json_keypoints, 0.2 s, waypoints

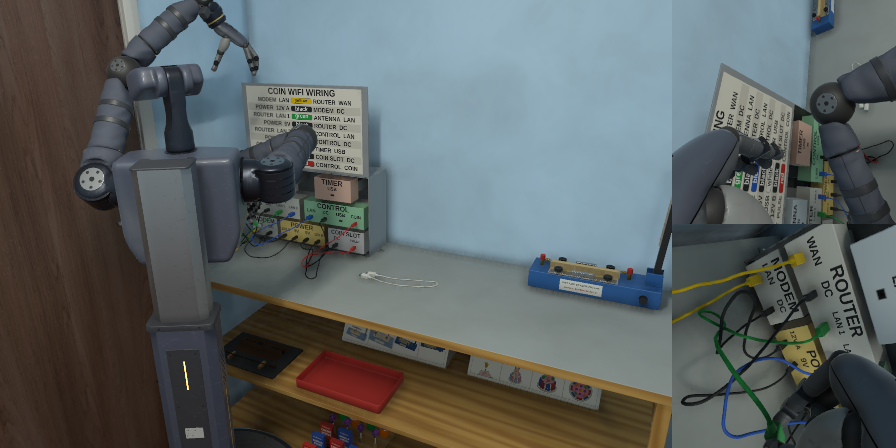R 532 -91 926, -23 -34 -91, 95 -27 -15, 3, tips 15 34 124, 16 58 125, 7 45 63, -10 43 56, -22 41 51. L 423 -94 1450, 15 16 -97, -13 98 15, 96, tips 15 12 123, 21 -106 124, 4 -106 125, -13 -107 122, -28 -104 102. Base. Camera -1350 -373 1599, 94 -1 -35, -2 -100 -3
{"right": {"points": [560.1, -50.1, 1035.7, 521.0, -87.7, 928.0, 543.0, -93.9, 924.7], "thumb": [14.7, 33.7, 123.9], "index": [15.7, 58.2, 125.4], "middle": [6.8, 45.3, 62.8], "ring": [-10.0, 43.2, 55.9], "little": [-21.7, 41.4, 50.8]}, "left": {"points": [404.8, -113.5, 1567.1, 415.9, -36.9, 1458.6, 430.6, -150.7, 1441.7], "thumb": [15.1, 12.0, 123.1], "index": [21.1, -105.7, 124.2], "middle": [4.0, -106.2, 125.3], "ring": [-12.5, -106.9, 121.6], "little": [-28.1, -104.4, 102.2]}, "base": [0.0, 0.0, 0.000]}

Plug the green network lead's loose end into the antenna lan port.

{"right": {"points": [566.1, -46.7, 1049.8, 538.6, -91.1, 941.3, 558.3, -93.2, 939.0], "thumb": [19.4, 60.8, 112.7], "index": [21.3, 31.4, 112.6], "middle": [6.7, 45.3, 62.9], "ring": [-10.1, 43.5, 55.7], "little": [-21.0, 40.6, 51.5]}, "left": {"points": [404.7, -113.0, 1567.1, 415.9, -36.3, 1458.6, 430.6, -150.1, 1441.8], "thumb": [15.0, 12.0, 123.1], "index": [21.1, -105.6, 124.2]}, "base": [-0.1, 0.0, 0.000]}
